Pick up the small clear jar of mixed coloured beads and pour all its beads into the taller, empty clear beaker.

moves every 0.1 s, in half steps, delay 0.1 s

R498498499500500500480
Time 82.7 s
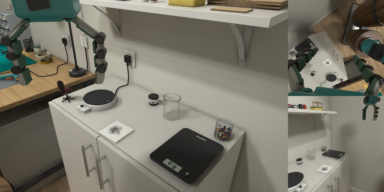C528 R465533338500600500400500497116

R500500500
R503502502499496497500
R513508510499490495500
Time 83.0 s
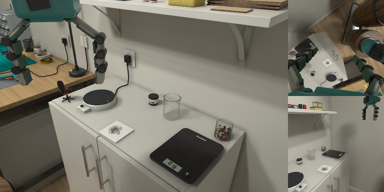C528 R465533338500600500400500497116

R525518521496480491500
R541530533494470487500
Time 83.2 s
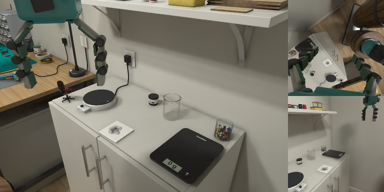C528 R466534339502600499400502494105

R556540544492460482500
R567548552491454476500
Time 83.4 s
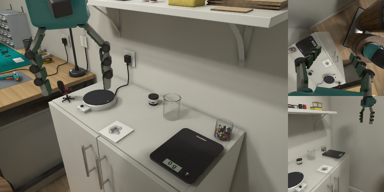C528 R470538342506600497402506483096

R571554557489452475500
R574554559487452474500
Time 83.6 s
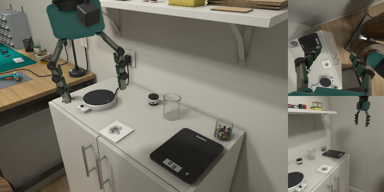C528 R478543348515599495407512466096

R577554563487452474500
R576554565487452474500
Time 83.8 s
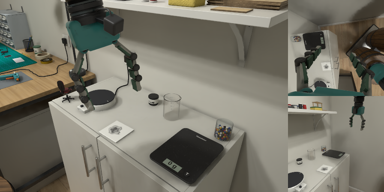C528 R486550354524597494416518450096

R578554566487454474500
R578554568487456474500
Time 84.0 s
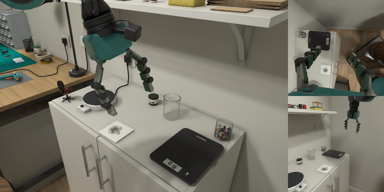C528 R494556362534594494428522434096

R578554568487456474500
R578554568487458474500
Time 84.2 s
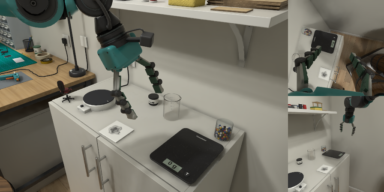C528 R503562369543590496442524422096

R579554571486460473500
R581556572485462475500
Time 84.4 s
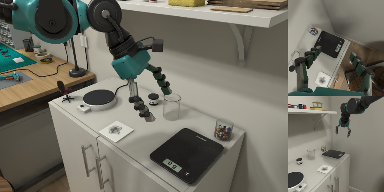C528 R514570378554584499461524411096

R582558570485464475500
R582558570485464475500
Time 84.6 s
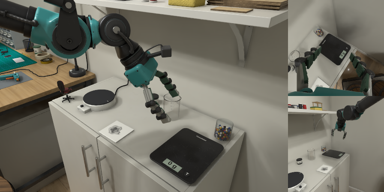C528 R520575384559581501472522407096

R583560569485466475500
R584562567485470475500
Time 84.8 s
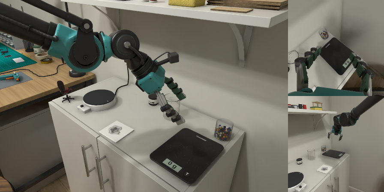C528 R532583394568574505490517402096

R584562562484474477500
R577560554486478480500
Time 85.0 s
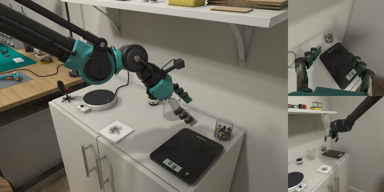C528 R539588400572569508499512401096

R570556543488482484500
R556546530491486488500
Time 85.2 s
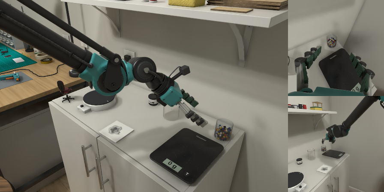C528 R547595406576564510508506401096

R544536521493492492500
R528522512497496494500
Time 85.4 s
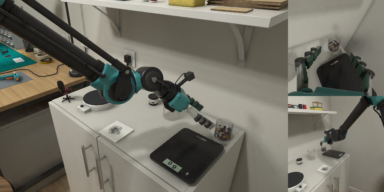C528 R554601410579561512514502401096

R515512506499498497500
R506504501
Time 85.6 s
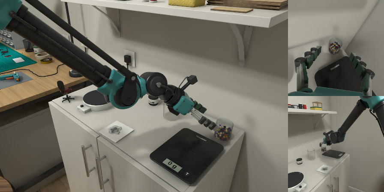C528 R557604411580559512515500401096

R503500499
hold
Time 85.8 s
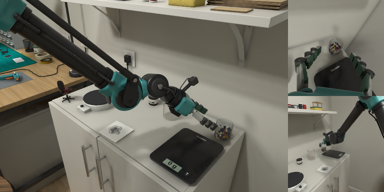C528 R558605412580559513516500401096

hold
hold
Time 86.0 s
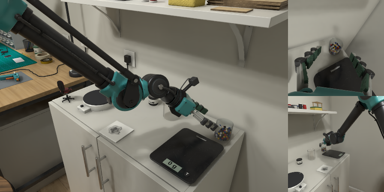C528 R559605412580559513515500401096

hold
hold
R497494498
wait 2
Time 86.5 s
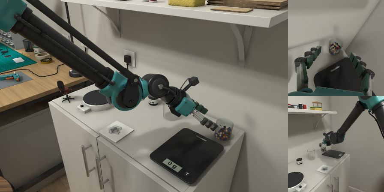C528 R558605412580559513516500401096

R498496499
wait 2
R504502500
R512510503
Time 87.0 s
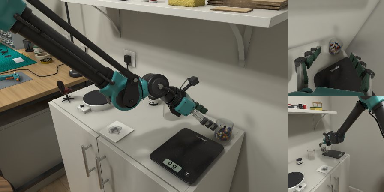C528 R558605412580559513516500401096

R525524505
R536536509500498500500
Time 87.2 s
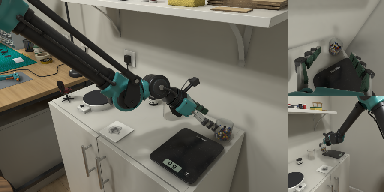C528 R560606412580559513515500401096

R543542509
R542540508
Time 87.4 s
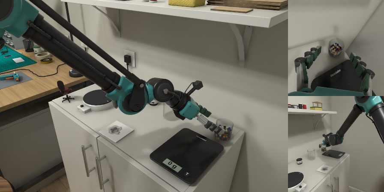C528 R565612413580559513516500401096

R535534507
R529528505500500500478
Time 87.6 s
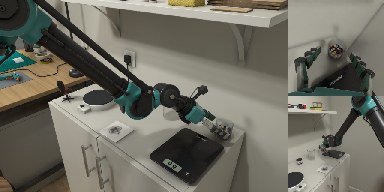C528 R569615414580559513516500401096

R517518503
R507506500
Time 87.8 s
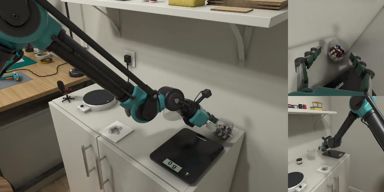C528 R572619415580559513516500401096

R501498498
hold
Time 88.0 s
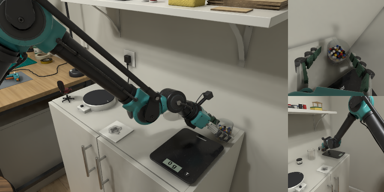C528 R573620415580559513516500401096

hold
R498496499500500500460
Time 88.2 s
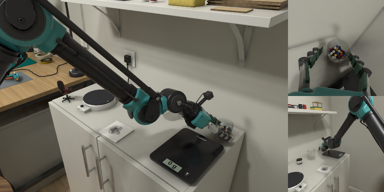C528 R573620415580559513516500401083

R498496499500500500460
R498496499501500498460
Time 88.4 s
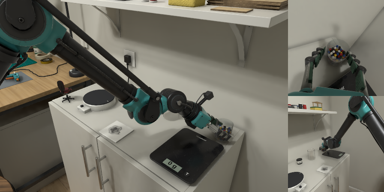C528 R573620415580559513516500401069

R498498499501500498460
R498498499500500500490
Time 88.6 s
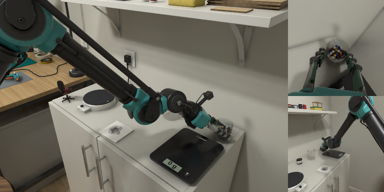C528 R573620415580559513516500401058

R498498499500500500490
R498498499500500500490
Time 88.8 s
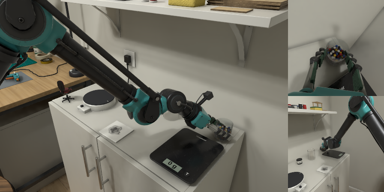C528 R573620415580559513516500401058

hold
hold
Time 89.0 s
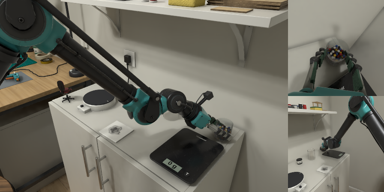C528 R573620415580559513516500401058

hold
hold
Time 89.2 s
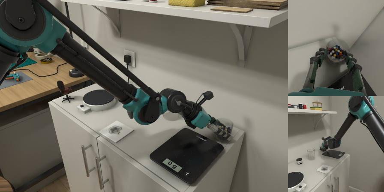C528 R573620415580559513516500401058

hold
R498490499
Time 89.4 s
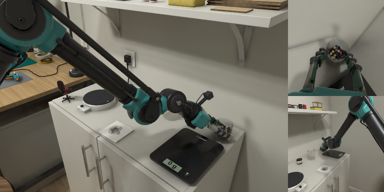C528 R573620415580559513516500401058

R497478501
R493450500
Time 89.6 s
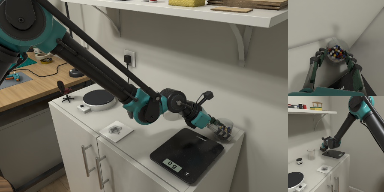C528 R573620415580559513516500401058

R486426504
R469414510500494500500
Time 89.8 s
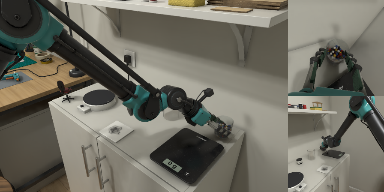C528 R573615415580559513516500401058

R453414517501490498500
R436426523501488498500
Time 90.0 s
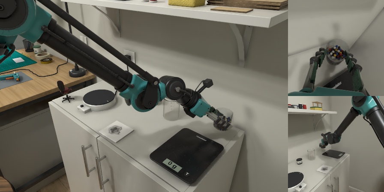C528 R570607416579559514518500402058

R425446530501486498500
R416464533501488498500
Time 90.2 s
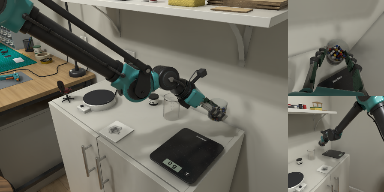C528 R564598419579559518522500402058

R416478533500490500500
R427488527
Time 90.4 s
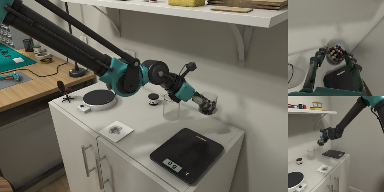C528 R555595422578559522527500404058

R441494522500496500500
R460496514
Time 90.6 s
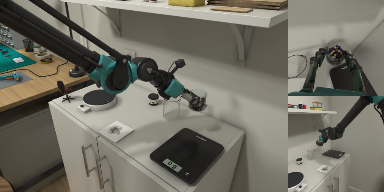C528 R547594426578559523529500404058

R474496508
R486496504
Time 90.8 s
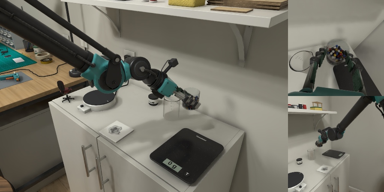C528 R542593427578558524530500405058

hold
hold
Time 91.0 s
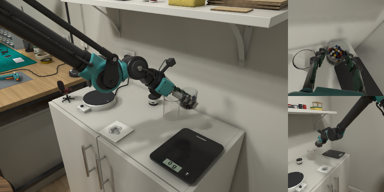C528 R541593428577559524530500405058

R498496499
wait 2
R495496504502502501500
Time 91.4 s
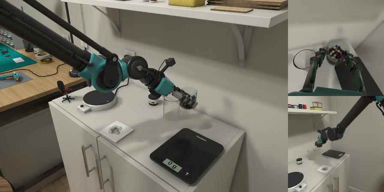C528 R541593428577559524530500405058

R492496514506504501500
R483494537514510504500
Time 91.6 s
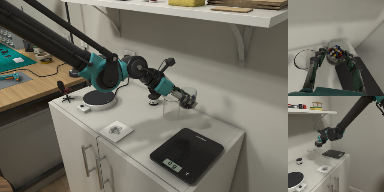C528 R540593429577559524529501404058

R475494555522514506500
R469494570529518510500
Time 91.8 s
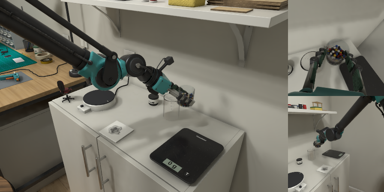C528 R538593434577559524525508403058

R466492575533518510500
R468492576535518511500
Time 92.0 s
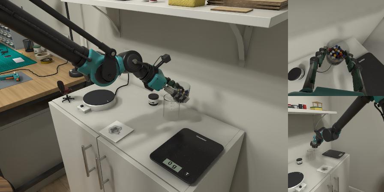C528 R535593442577559525517519403058

R470492573539518513500
R473492567543518518500
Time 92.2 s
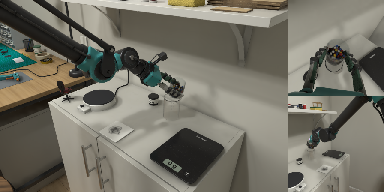C528 R532592450576559528509533406058

R476492562546520520500
R482494552549520519500
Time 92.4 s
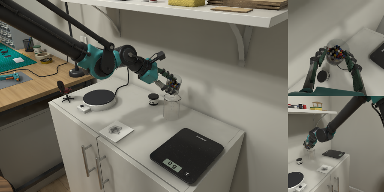C528 R529592457574559532500548412058

R487494539551522520500
R495494525552524521500
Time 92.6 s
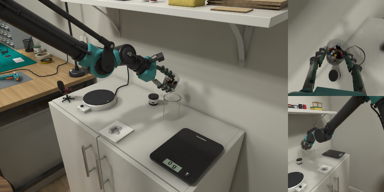C528 R527592462573558537489563423058

R500496512552524518500
R506496501547524515500
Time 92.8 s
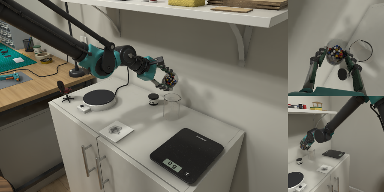C528 R527592465572556541476575438058

R507496495543524513500
R508496493540522511500
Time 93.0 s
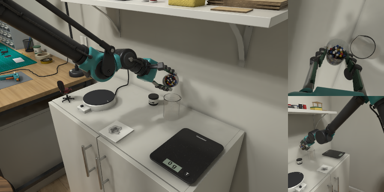C528 R528592465572553544467582454058

R506496494536520509500
R504496493532518509500
